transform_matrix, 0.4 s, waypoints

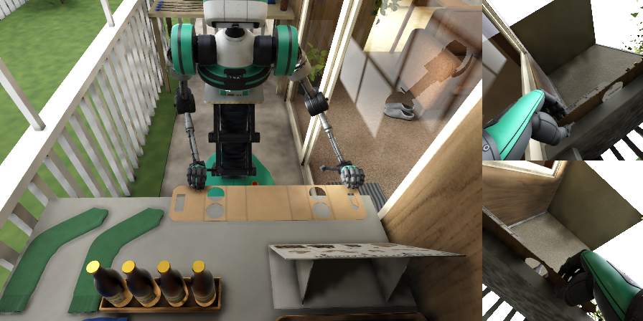R 503 -135 1, 100 4 -1, 1 13 99, 15, tips 15 32 124, 21 63 125, 4 61 125, -12 60 122, -28 62 109. L 507 451 2, 98 -20 -2, 0 13 -99, 14, tips 15 -33 124, 21 -63 125, 4 -62 125, -12 -61 122, -28 -63 109. Base. Camera 1131 -21 865, -67 4 -74, 3 100 3
right matrix: -0.045 0.009 0.999 0.503 0.991 0.130 0.043 -0.135 -0.129 0.991 -0.014 0.001; gripper: 0.015; thumb: 0.015 0.032 0.124; index: 0.021 0.063 0.125; middle: 0.004 0.061 0.125; ring: -0.012 0.060 0.122; little: -0.028 0.062 0.109
left matrix: -0.202 0.005 0.979 0.507 -0.970 0.134 -0.201 0.451 -0.132 -0.991 -0.023 0.002; gripper: 0.014; thumb: 0.015 -0.033 0.124; index: 0.021 -0.063 0.125; middle: 0.004 -0.062 0.125; ring: -0.012 -0.061 0.122; little: -0.028 -0.063 0.109
base: 0.000 0.000 0.000

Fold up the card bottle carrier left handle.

right matrix: -0.057 0.009 0.998 0.503 0.990 0.132 0.055 -0.135 -0.132 0.991 -0.016 0.001; gripper: 0.000; thumb: 0.015 0.039 0.124; index: 0.021 0.054 0.125; middle: 0.004 0.053 0.126; ring: -0.012 0.051 0.122; little: -0.028 0.053 0.110
left matrix: -0.201 0.003 0.980 0.507 -0.971 0.135 -0.200 0.452 -0.132 -0.991 -0.024 0.002; gripper: 0.002; thumb: 0.015 -0.039 0.124; index: 0.021 -0.056 0.125; middle: 0.004 -0.053 0.125; ring: -0.012 -0.052 0.122; little: -0.028 -0.055 0.109
